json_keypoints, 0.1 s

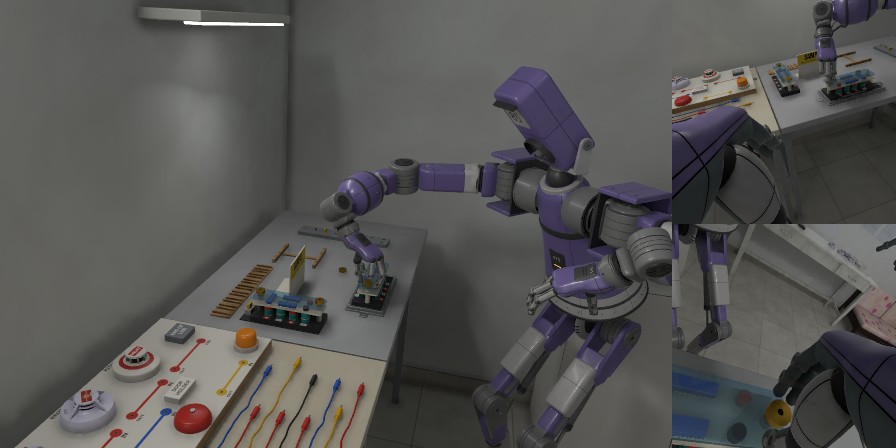R 520 -208 911, -1 3 -100, -49 87 3, 33, tips 15 23 124, 23 71 126, 6 71 125, -10 40 66. L 361 297 1062, -27 -32 -91, -76 64 0, 96, tips 15 12 123, 21 -106 124, 4 -106 125, -13 -107 122. Base. Camera 1233 985 1582, -42 -84 -35, -90 43 5
{"right": {"points": [521.3, -211.1, 1030.6, 532.9, -231.0, 909.9, 506.8, -185.1, 911.4], "thumb": [15.1, 23.0, 124.4], "index": [23.4, 70.7, 125.5], "middle": [6.2, 70.8, 125.2], "ring": [-10.1, 40.2, 65.8]}, "left": {"points": [393.6, 335.9, 1171.0, 316.8, 334.5, 1062.1, 405.4, 259.7, 1062.3], "thumb": [15.0, 12.0, 123.1], "index": [21.1, -105.7, 124.2], "middle": [4.0, -106.2, 125.3], "ring": [-12.5, -106.9, 121.5]}, "base": [0.0, 0.0, 0.000]}

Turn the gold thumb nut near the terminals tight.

{"right": {"points": [523.2, -209.3, 1029.6, 543.0, -222.5, 909.1, 498.4, -194.3, 910.2], "thumb": [15.3, 23.1, 124.4], "middle": [6.3, 71.1, 125.7], "ring": [-10.1, 40.2, 65.9]}, "left": {"points": [393.4, 336.4, 1171.3, 316.5, 334.9, 1062.4, 405.2, 260.0, 1062.6]}}
